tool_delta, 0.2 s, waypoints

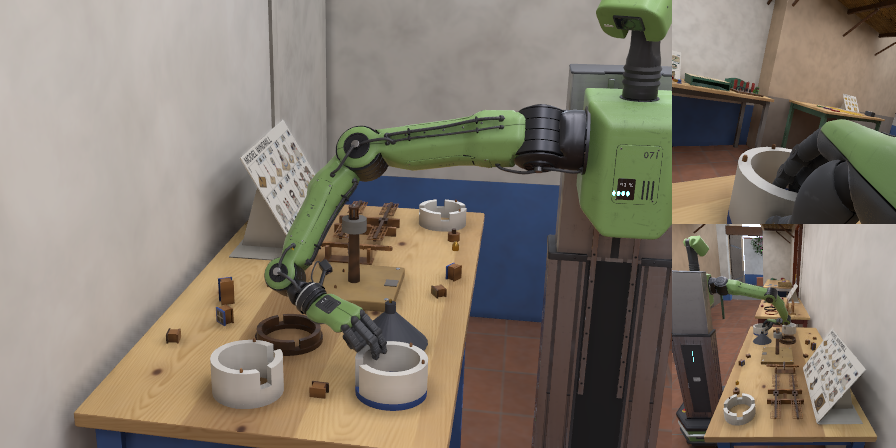R 65 785 1494, 57 82 -12, 44 -42 -79, 16, tips 16 33 124, 24 67 125, 7 61 126, -10 40 66. Base. Camera 1643, 0 34 94, 100 0 0

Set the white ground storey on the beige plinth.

R500500500500500500484t500508498i499496499m499495498r500500497 B500500500
